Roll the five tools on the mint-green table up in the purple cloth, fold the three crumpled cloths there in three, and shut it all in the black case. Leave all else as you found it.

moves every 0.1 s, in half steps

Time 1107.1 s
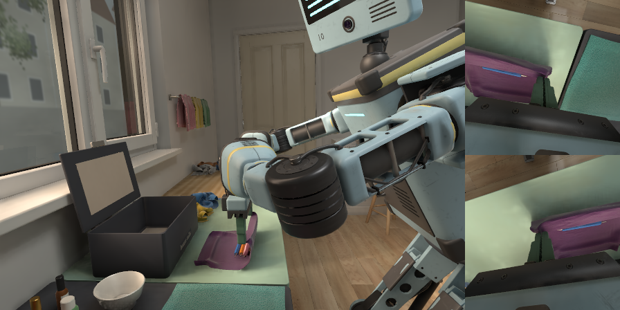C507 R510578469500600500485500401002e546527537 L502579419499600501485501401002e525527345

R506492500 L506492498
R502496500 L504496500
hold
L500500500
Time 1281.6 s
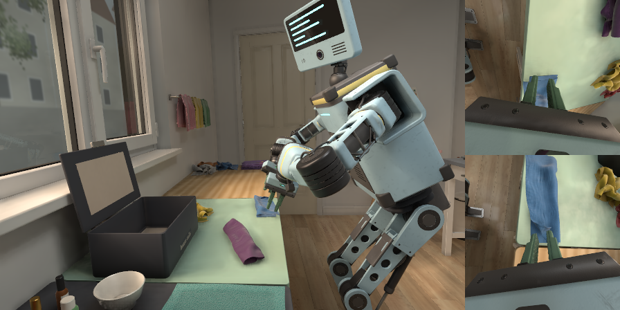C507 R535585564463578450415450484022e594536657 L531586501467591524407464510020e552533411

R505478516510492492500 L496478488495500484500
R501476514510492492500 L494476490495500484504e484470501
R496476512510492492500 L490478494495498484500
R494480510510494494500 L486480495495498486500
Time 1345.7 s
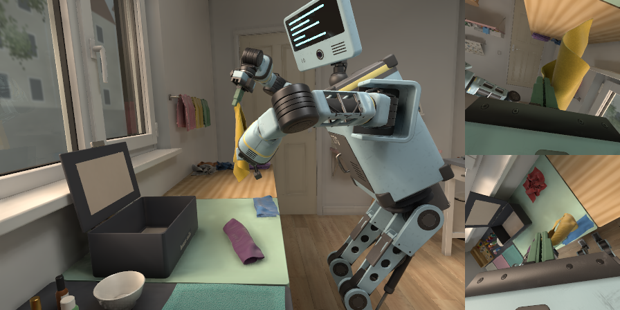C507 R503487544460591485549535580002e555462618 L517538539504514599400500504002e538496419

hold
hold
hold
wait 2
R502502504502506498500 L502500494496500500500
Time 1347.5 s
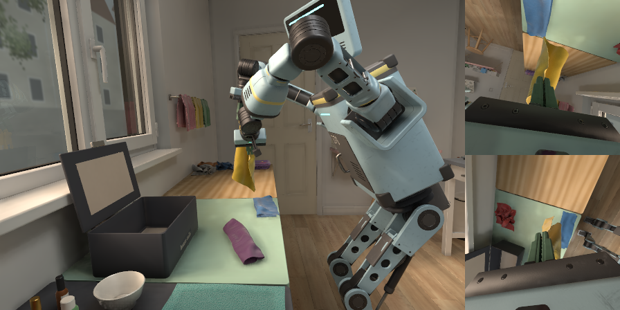C507 R507503556479597513592515536002e555462616 L515534519503562578400500503002e549458423

R509536524502530490500 L493486474470500499500e519462517
R509538520502528492500 L493486480468500501500e517460525
R509536518502524492500 L493486484468500501500e515458533
R509534518500518492500 L496486488466500501500e514458542
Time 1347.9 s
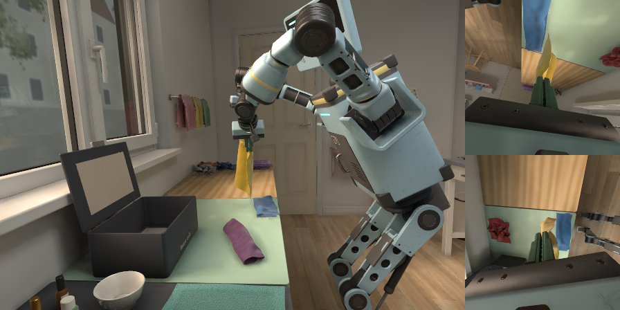C507 R509510560487598517598510519002e554465617 L513531516502576564400500503002e553449428

R507532518500514494500 L496484488466500499500e514460544
R507534516500512494500 L496484488466500499500e510468542
R509532516500514494500 L496484488468500501500e505480532
R509532514500514494500 L496482490468500501500e501486528
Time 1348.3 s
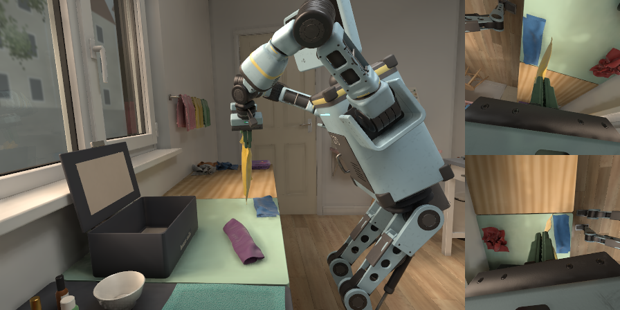C507 R511518564494598518600505507002e553468620 L512527513501591541400500503002e555442436

R508534512500512494500 L496480490468498501500e499488530
R506530512500510494500 L496482490470498501500e497490530
R504524512500510494500 L496486492474500499500e495494528
R504518508500508496500 L498488496482500499500e495498520
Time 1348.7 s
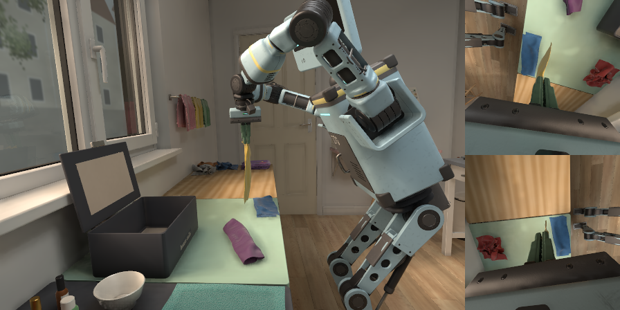C507 R512524566500598518600500500002e553472622 L511523511501598521400500502002e555440442

R502512504500506498500 L498492498488500500500e496500512
L500496498494500500500
R500500500
L500500500
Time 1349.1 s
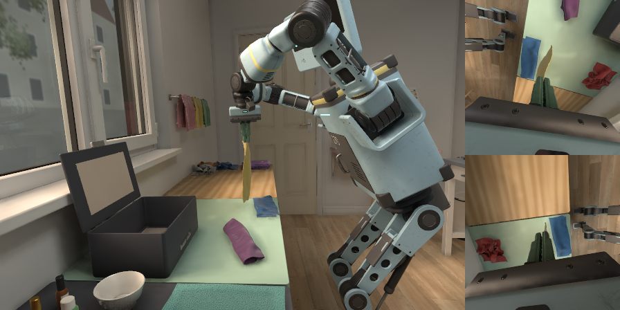C507 R512525567501598518600500498002e553472622 L511523511501598517400500502002e554440444

R500500500
hold
hold
hold
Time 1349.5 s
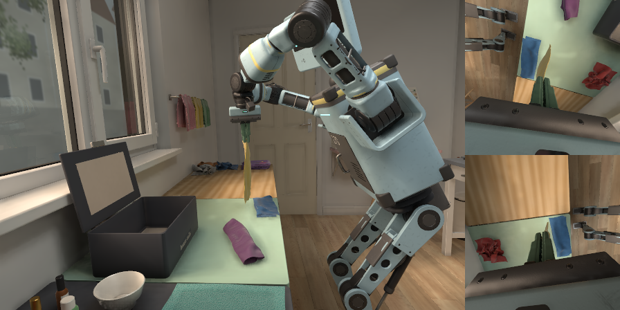C507 R512525567500598518600500498002e553472622 L511523511501598517400500502002e554440444

hold
hold
hold
hold
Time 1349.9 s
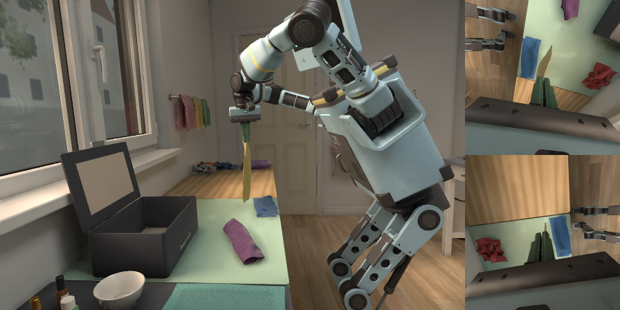C507 R512525567500598518600500498002e553472622 L511523511501598517400500502002e554440444

hold
hold
hold
hold
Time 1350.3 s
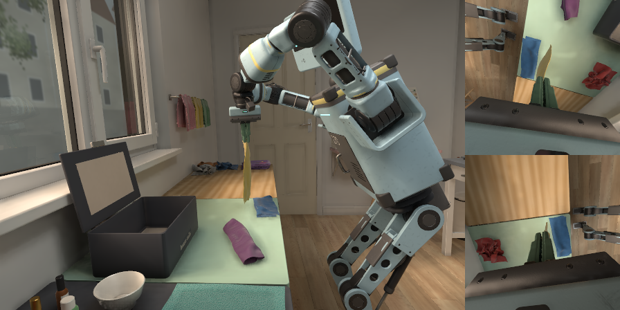C507 R512525567500598518600500498002e553472622 L511523511501598517400500502002e554440444

hold
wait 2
R500508498 L500508496
R500516496498500500500 L500516492e489514486
R500526494 L500526488e483524477
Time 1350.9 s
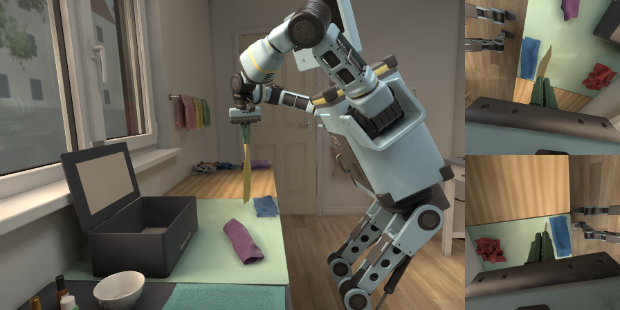C507 R512526566500598518600500498002e552473622 L511524510501598517400500502002e554442442

R502532494 L499532486e481528477
R506538496 L502538490e479530479
R508538498 L506538496e479530483
R514536499 L514536499e483528483
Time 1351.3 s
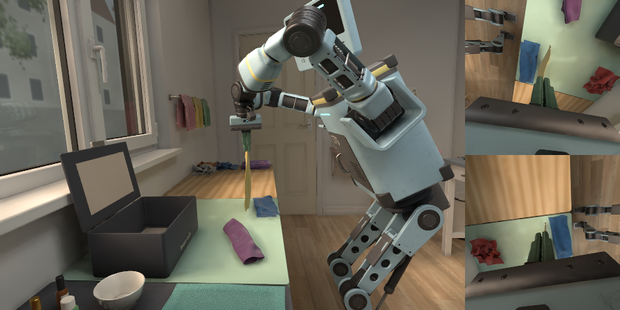C507 R513534565500598517600500498002e551477622 L512532508501598518400500502002e549448438

R524534499 L522534499e485526483
R530528501 L530528499e489524480
R534524501 L536524499e493520480
R536526501 L536524499e493522480
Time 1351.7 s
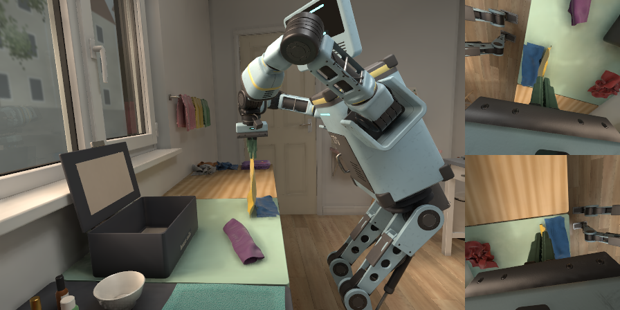C507 R519540565500598517600500498002e552479625 L517538508501598518400500502002e547453434

R534524499 L534524501e491524482
R532526499 L532528499498500500500e489526484
R532526499 L532528499e487528486
R532526499 L532528499e487528486
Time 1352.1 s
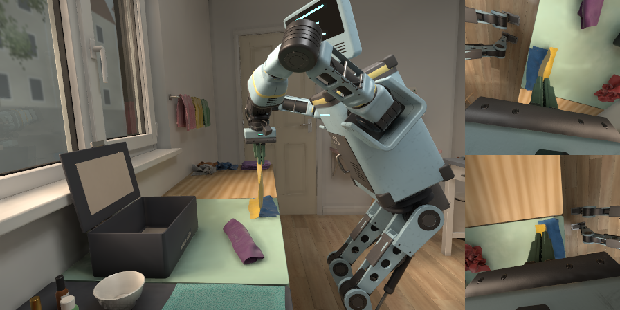C507 R526546565500598517600500498002e552481627 L525544508500599517400500502002e545458430

R530526499 L530526501
R528528499 L528526499
R524524501 L524524499e505478518
R516516501 L516518499e509466526
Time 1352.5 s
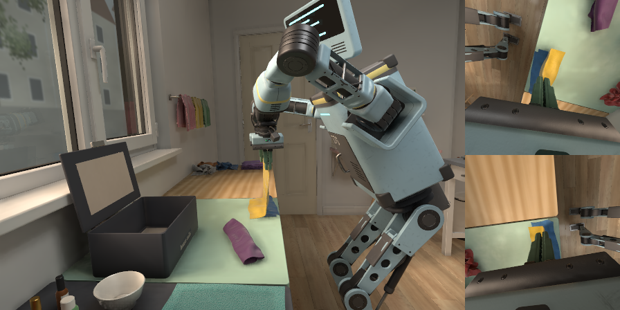C507 R532552565500598517600500498002e552483628 L531550507500599517400500502002e544459431

R510510500 L510510502e509472522
R506506500e500496500 Le504486510
hold
hold
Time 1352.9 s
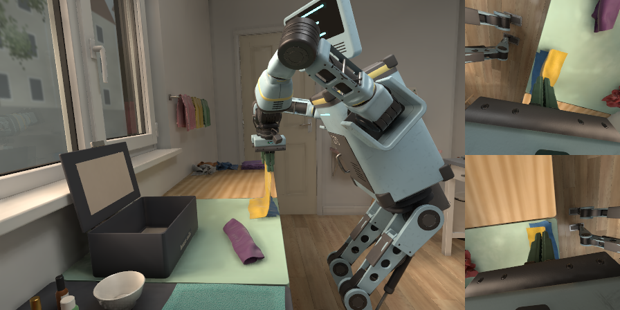C507 R534553565500598517600500498002e553483628 L532551508500599517400500502002e545455434

hold
hold
hold
hold
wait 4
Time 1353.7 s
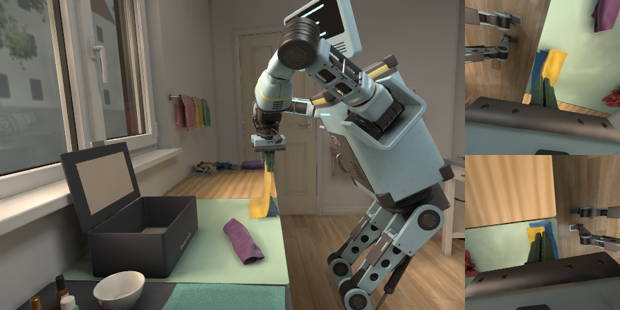C507 R533553565500598517600500498002e553483628 L532551508500599517400500502002e545455434

R500492504 L500492502502506500500
R500484508 L502484506504512500500e499514480
R502480512 L504480512506520500500e495526472
R503480514 L506480512508526500500e495526476
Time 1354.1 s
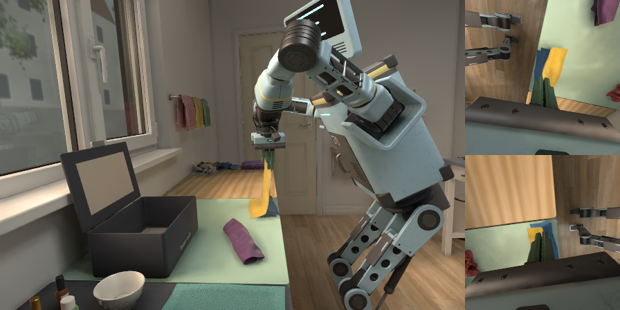C507 R534551566500599517600500498002e554482630 L532549509502598519400500508002e544458431

R502486512 L508486510508526498500
R504494508 L510492508508522498500
R510504504 L514504503504514500500
R514510499 L516510501
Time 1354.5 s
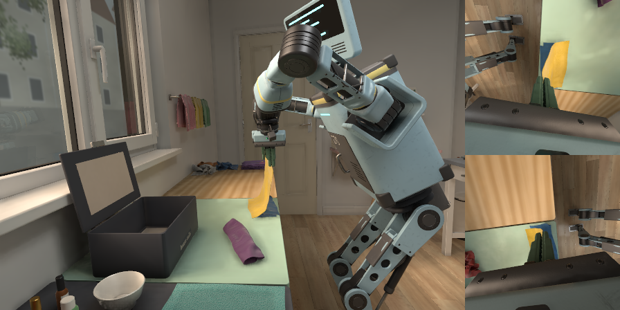C507 R535549568500598517600500498002e555481632 L535547510506597524403500526002e544461428

R514514499 L514514499
R510512500 L510512500
R506506500
hold
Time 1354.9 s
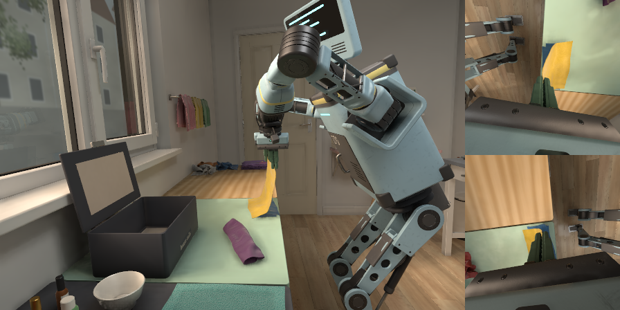C507 R537551568500598517600500498002e555482632 L537549510506597523404499526002e544462429

hold
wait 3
R494496500 L494496500500498500500
R488492500 L488492500500496500500
R480486501 L480486501500492500500
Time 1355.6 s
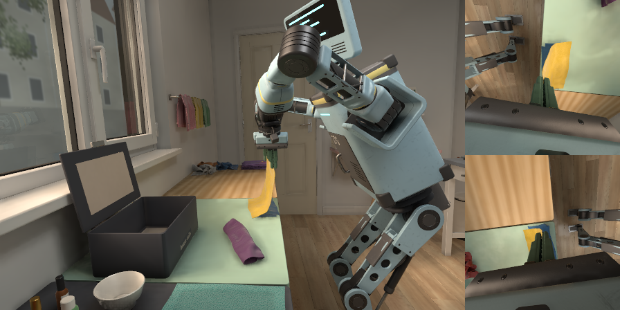C507 R536550568500598517600500498002e555482632 L536548510506597523403500525002e544461429

R476480499 L476480501500490500500
R474476499 L474476501500490498500
R472476501 L472474501500490498500
R472476501 L472474501
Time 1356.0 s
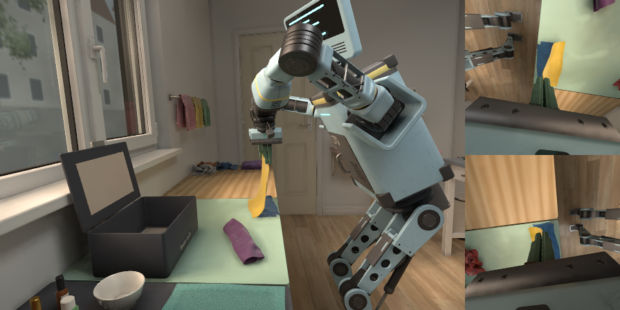C507 R531546568500598517600500498002e555480631 L531544511505597524402501518002e544461428

R472474501 L472474501500496502500
R472472501 L472474501
R472472501 L474474501500500500500
R476474499e500486492 L476474501
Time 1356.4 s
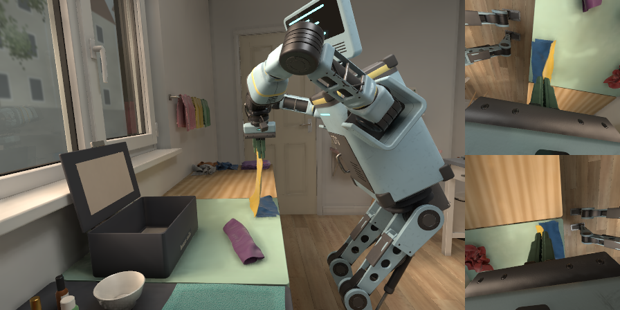C507 R524540568500599517600500498002e555478629 L524537511504597524401500516002e545460428

R478472501e500484490 L476472501
R480470501e502484494 L480468499
R482468501e502484494 L484468501
R486470501 L488470500
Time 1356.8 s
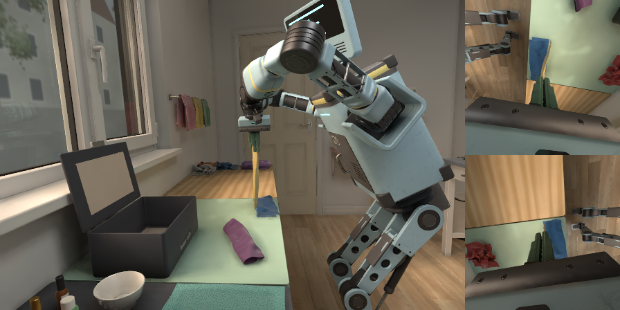C507 R520533568501599517600500498002e555475628 L520531511504597524401500516002e546459428

R490472500 L490472500
R494480500 L492480500
R496486500 L496486500
hold
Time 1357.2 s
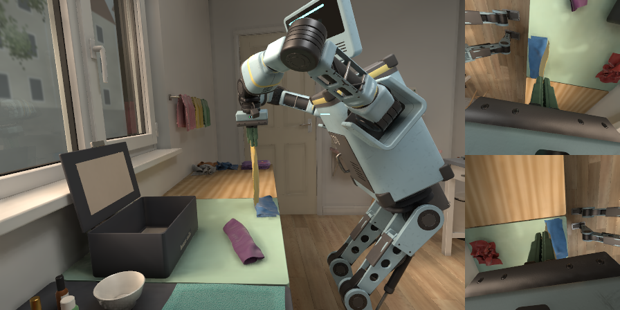C507 R519528569500599517600500498002e555473627 L518526511504597524401500516002e546458428

R500498500
hold
hold
hold
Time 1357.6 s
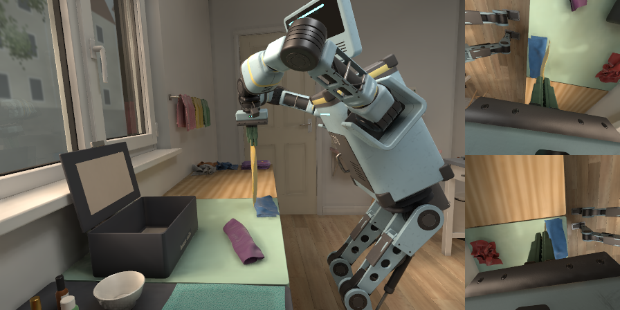C507 R519528568500599517600500498002e555473627 L518526511504597524401500516002e546458428

hold
hold
hold
hold
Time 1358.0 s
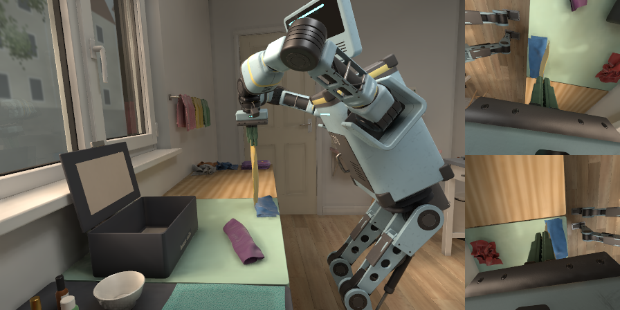C507 R519528568500599517600500498002e555473627 L518526511504597524401500516002e546458428

hold
hold
hold
hold
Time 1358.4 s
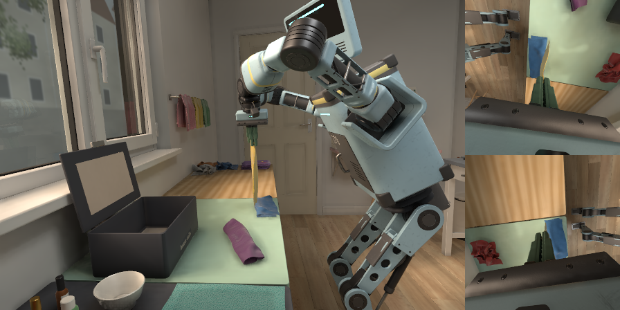C507 R519528568500599517600500498002e555473627 L518526511504597524401500516002e546458428

hold
hold
hold
R500506500 L500506500500504500500
R502514500 L500514500500510500500
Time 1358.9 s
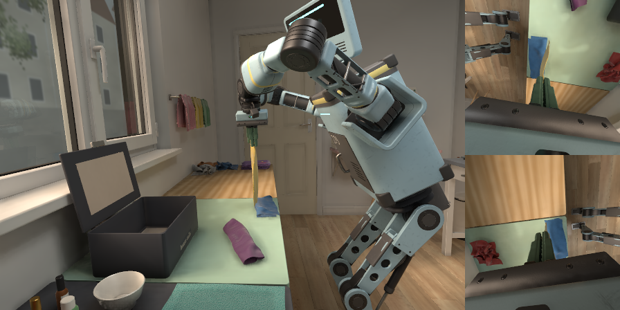C507 R519529568500598517600500498002e555473627 L518527511505597524402500518002e546458428

R504522500 L502520500500514500500
R506526498 L504524500500516500500
R510528500 L510528500
R514526499 L516528499
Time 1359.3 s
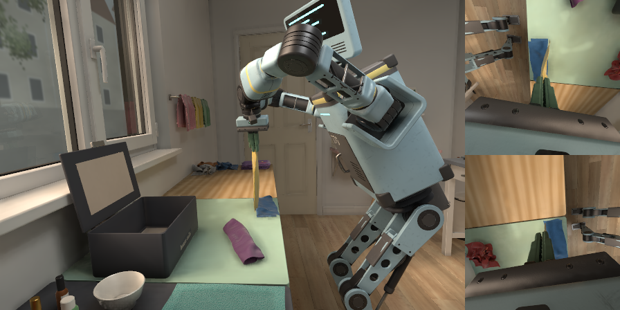C507 R520534568500598517600500498002e554476628 L519532511507597523403500526002e544461428

R520524499 L520526499
R524524499 L522524499
R526522499e504504510 L526522499500502500500
R526520499e504500506 L526520499e504496498
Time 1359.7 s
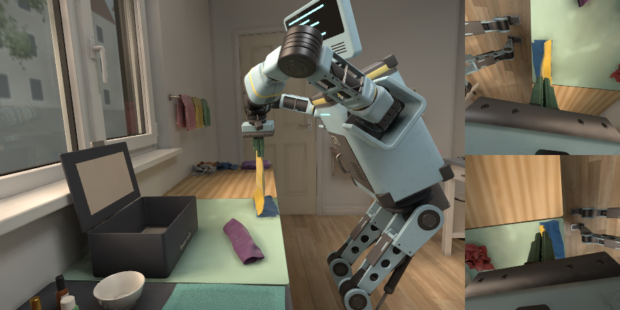C507 R525540568500598517600500498002e555478629 L525538511507597523404500527002e544462427

R526520501 L526520499
R524520501 L524520501
R524522499 L524522499
R524522499 L524522499
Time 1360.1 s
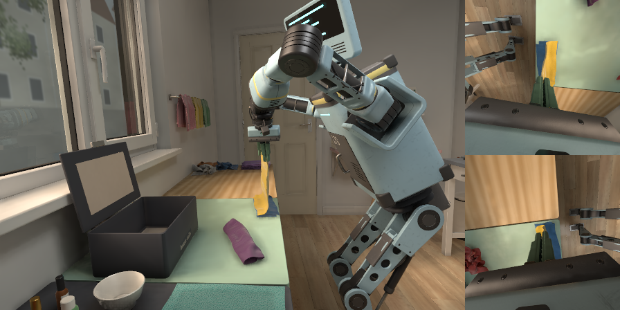C507 R531544568500598517600500498002e555479631 L530542511507597523404500527002e544461428

R524524499 L524522499
R522524499 L522524499
R518526499 L518526499
R512526500 L512528500
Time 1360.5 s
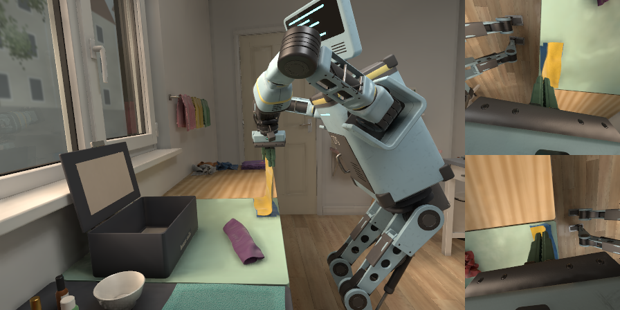C507 R535550568500598517600500498002e555482631 L534548511507597523404500527002e544462428

R500526500 L498526500
R486526501 L486524501
R478526501 L478524501
R476524501e494508492 L476524501
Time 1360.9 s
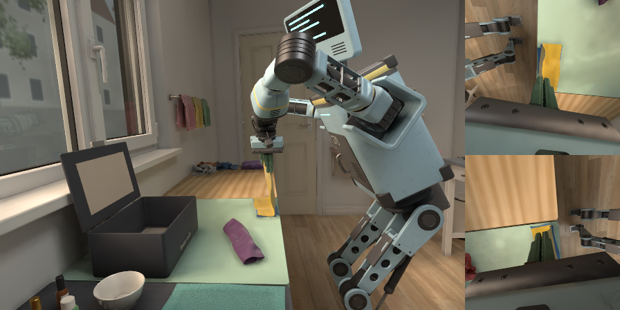C507 R533555568501598517600500498002e554485631 L532552511507597523404500527002e541465429

R478524501 L478524501
R478522499 L478524499
R480522501 L480522499
R482518501 L482516501
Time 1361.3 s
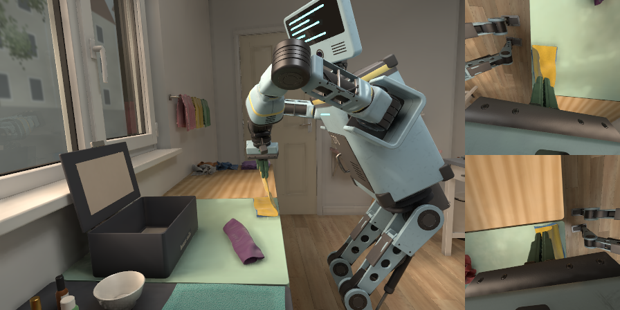C507 R527560568501598517600500498002e552487629 L527558511507597523404500527002e539468431

R488512500 L488512500
R492506498 L492508500
R496504498 L496504500
hold
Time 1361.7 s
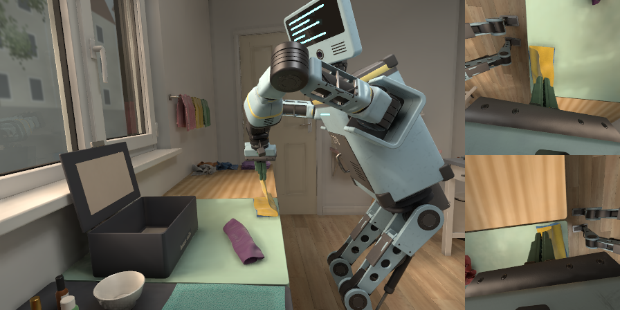C507 R526561568500598517600500498002e552489629 L525559511507597523404500527002e538470431

hold
hold
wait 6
R494502500 L494504500
R486508503 L486508501
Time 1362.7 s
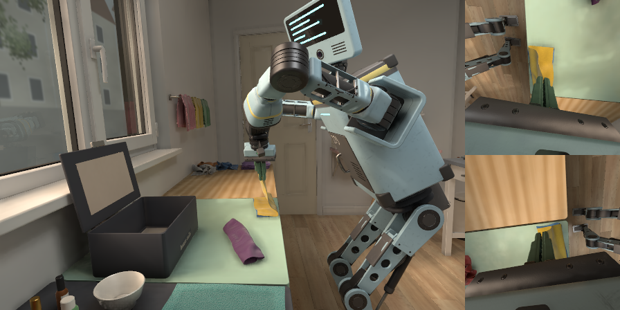C507 R525562568500598517600500498002e552489628 L524560511507597523404500527002e538470431

R478516501 L480514501500498500500
R476520501 L476518501
R476522501 L476524501
R480524501 L480526501
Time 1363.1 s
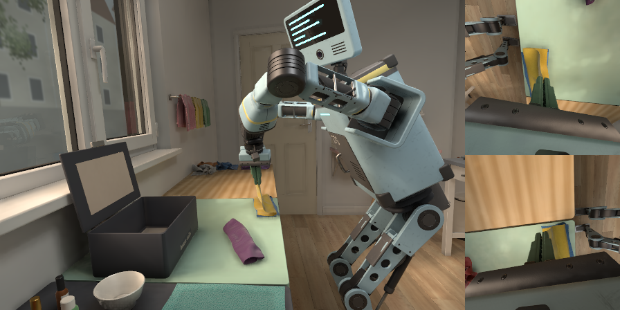C507 R520566568500598517600500498002e550491627 L520564511506597523403500526002e536473433

R486528501 L486526501
R490528500 L490528498
R494528500 L494530498
R500530500500500502500e498510498 L500530500500500502500
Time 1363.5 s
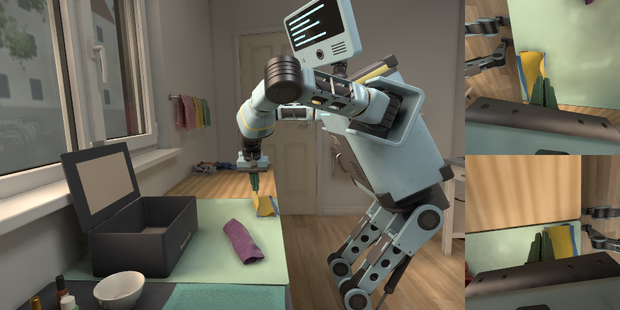C507 R518572568500598517600500498002e549495626 L518570511506597523403500526002e534477434

R510526500500500506500e500504502 L510526502502500506500
R518522499498500510500 L518522499502500510500
R524518499498500512500 L522520499503500514500e502506490
R524518499501500514500 L522520499503500514500e499524484
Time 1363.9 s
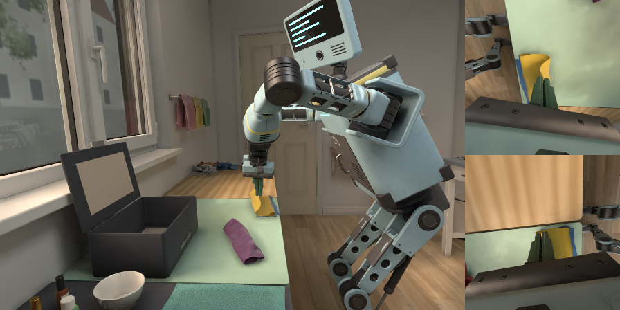C507 R522577568493598517600508498002e550497627 L522575511499597525404492526002e534478434

R520518501501500514500 L520520497503500514500e499528482
R514514499500500512500 L514514499505500514500e500524488
R512514500500500508500 L516514503504502508500e501544478
R508506498500500508500 L508506502502500506500e505560464
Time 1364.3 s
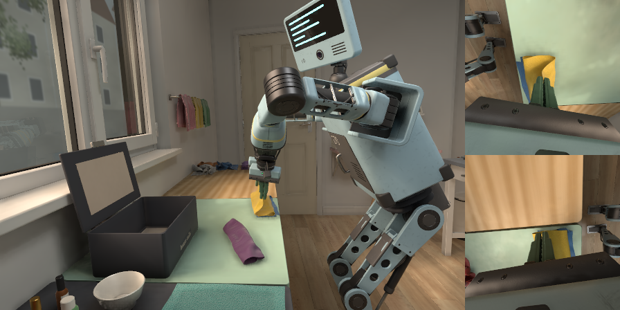C507 R525580568485597517599515498002e550497628 L525578511492596528405484526002e534485430

R504504500 Le505548472
R500500500
hold
hold
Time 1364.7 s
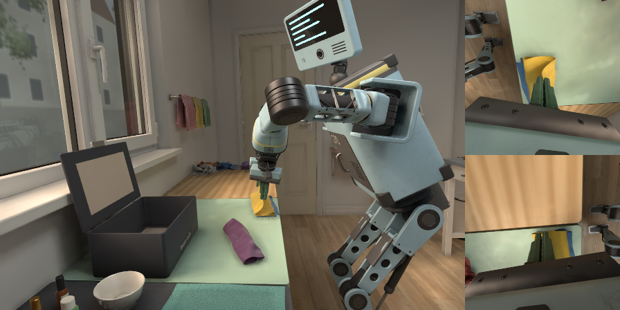C507 R525581568483597518599517498002e550497628 L525578511490596528405483525002e534491427

hold
hold
R502502500500500502500 L504504500502502502500
R506506500500500506500 L506508500504506506500e504518490
R510510502500502508500 L510514500506508508500e507532480
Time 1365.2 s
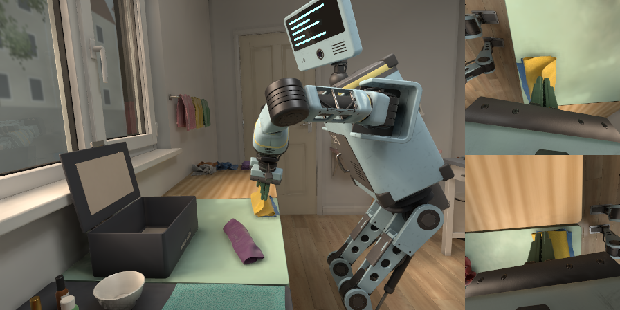C507 R526581568482597518598519498002e550498628 L525579511489595529406481527002e535493426

R512512502500502510500 L512516500508510510500e509536478
R514514499501500514500 L512518502510510510500e511536478
R516516499501500514500 L514520501510510510500e515544471
R514514499499500514500 L516516501510512512500e519548471
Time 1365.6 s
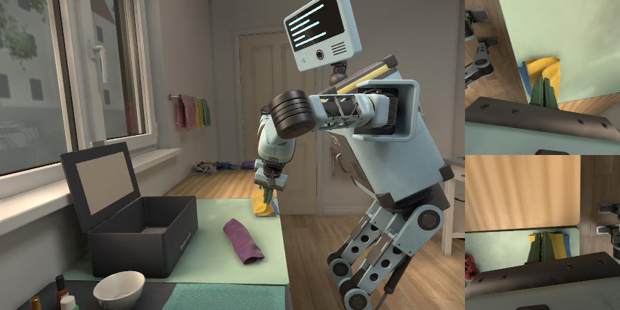C507 R528584568474595518596527498002e550500628 L528583511485592535409474531002e537501420

R516516499499500516500 L516518499511510514500e523552469
R514514499501500518500 L516518499511510516500e527556467
R514512497501500518500 L514518499511508516500e529556469
R512510498501500516500 L514516499511508514500e529548473
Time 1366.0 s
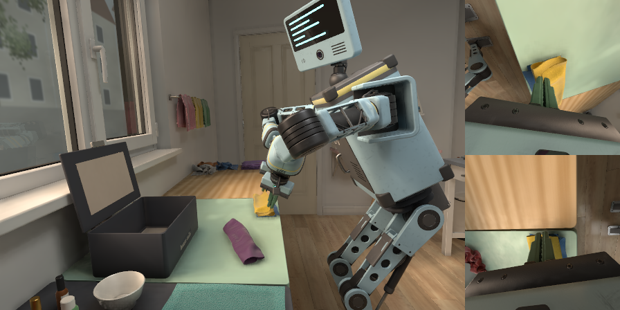C507 R532587568462591518592539498002e550504628 L532587511479587544415461536002e542512414

R510508498501500514500 L510512498508506512500e525536477
R508506498500500510500 L510510498506506510500e521528483
R506506500500500506500 L506506500504504506500e516522487
R502502500500500504500
